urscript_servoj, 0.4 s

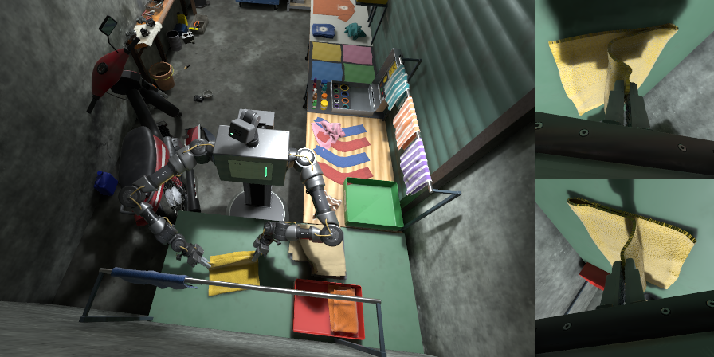R joints 86 50 -117 106 -14 0 24, 556 -184 881, 33 67 -66, -79 -19 -58, 4. L joints 79 27 -107 124 -39 -57 73, 499 52 883, 60 -40 -69, 79 19 58, 5. Torso joints 733. Base. Camera 769 122 2278, -48 -3 -88, -9 100 2
servoj([1.4946, 0.8773, -2.0341, 1.8494, -0.2506, 0.0024, 0.4206]) # right
rq_move(247) # right
servoj([1.3786, 0.4774, -1.8632, 2.1650, -0.6758, -0.9973, 1.2716]) # left
rq_move(244) # left
set_torso([0.733])
set_base([0.000, 0.000, 0.0000])

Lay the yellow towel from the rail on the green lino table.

servoj([1.4204, 0.8623, -2.0593, 1.8135, -0.2136, 0.0067, 0.3870]) # right
rq_move(252) # right
servoj([1.2631, 0.4874, -1.8919, 2.1243, -0.4993, -1.0228, 1.0910]) # left
rq_move(249) # left
set_torso([0.735])
set_base([0.000, 0.000, 0.0001])
